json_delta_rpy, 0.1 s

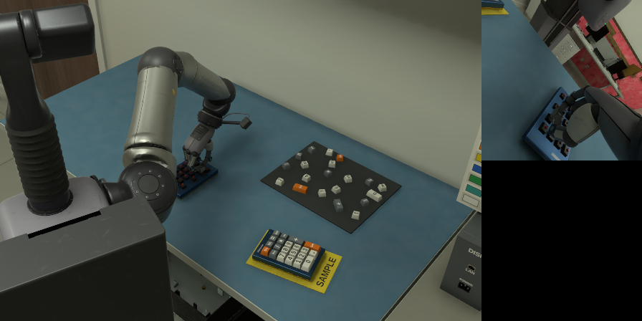R 377 -402 841, -1 0 -100, -35 94 0, 5, tips 15 26 90, 15 51 92, 5 37 57, -9 35 51. Base. Camera -682 65 1787, 68 -38 -62, -48 -88 1

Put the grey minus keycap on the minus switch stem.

{"arm": {"position": {"x": -0.1, "y": 0.0, "z": -2.9}, "grip": 0.01}}
